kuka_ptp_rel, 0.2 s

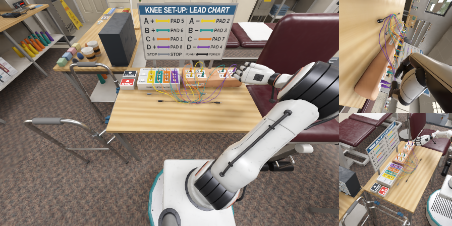R joints 48 31 93 53 90 138, 687 -310 130, 92 -5 -38, 8 100 5, 4, tips 25 49 155, 25 85 157, 9 62 103, -14 57 93, -30 55 84. Torso joints 329. Base. Head 0 54. Camera 14 155 625, 58 0 -81, 0 -100 0

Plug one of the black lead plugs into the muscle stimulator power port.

PTP_REL {A1 2.84, A2 -3.94, A3 5.38, A4 -2.28, A5 2.64, A6 -2.98}
GRIP(3.4)
SET_middle({middle_x -0.1, middle_y 0.0, middle_z 1.4})
